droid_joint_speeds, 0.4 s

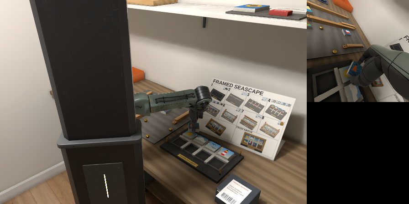R joints 84 2 91 36 -84 -76, 246 -396 88, 0 0 -100, 99 -16 0, 33, tips 20 20 149, 19 90 150, 8 54 76, -13 51 67. Torso joints 826. Base. Camera -776 -137 782, 88 -5 -47, -7 -100 -3

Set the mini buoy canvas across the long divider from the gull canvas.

[0.29, -0.16, 0.19, -0.10, 0.23, 0.38, 0.85, 0.000, 0.000, 0.000, 0.000, 0.000, 0.000, 0.000, 0.000, 0.000, -0.003, 0.002, 0.000, 0.000, 0.000, 0.000, 0.000]
